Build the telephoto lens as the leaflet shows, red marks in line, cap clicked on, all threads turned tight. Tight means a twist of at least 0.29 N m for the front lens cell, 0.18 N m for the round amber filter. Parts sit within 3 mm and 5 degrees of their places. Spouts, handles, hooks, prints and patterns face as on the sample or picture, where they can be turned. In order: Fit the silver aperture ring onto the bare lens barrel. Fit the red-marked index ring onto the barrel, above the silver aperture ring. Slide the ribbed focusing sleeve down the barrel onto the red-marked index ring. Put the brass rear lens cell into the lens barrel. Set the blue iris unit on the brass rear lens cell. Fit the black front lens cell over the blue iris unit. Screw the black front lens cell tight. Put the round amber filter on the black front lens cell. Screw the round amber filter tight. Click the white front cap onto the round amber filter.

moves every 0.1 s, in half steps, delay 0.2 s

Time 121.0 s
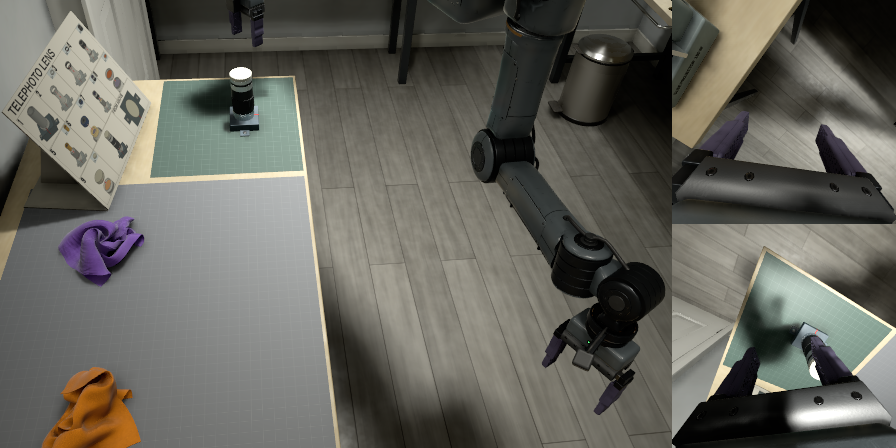C546 R450706614500600500571500429072e488592660 L604724379492599491442503581094e581678468

hold
hold
hold
hold
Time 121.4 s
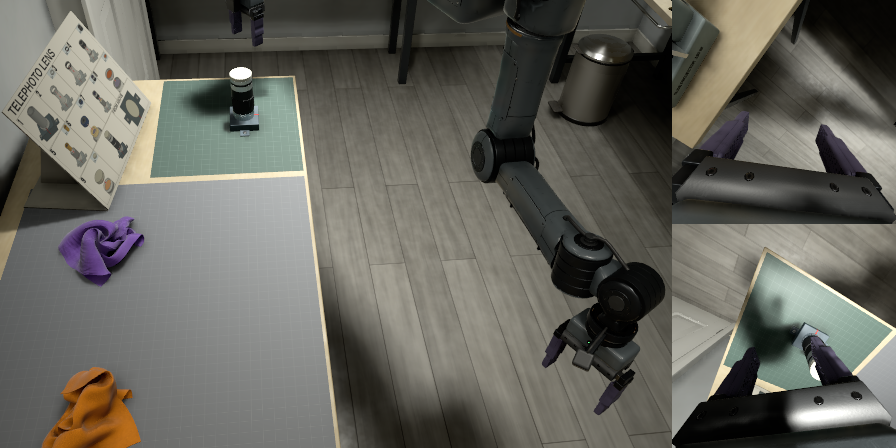C546 R450705614500600500571501429072e488592660 L604724379492599491442503581094e581678468

hold
hold
hold
hold
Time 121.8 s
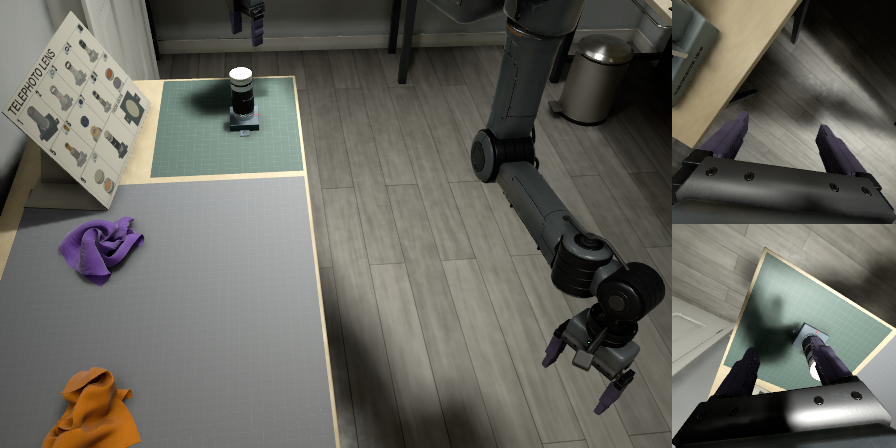C546 R450705614500600500571501429072e488592660 L604724379492599491442503581094e581678468

done
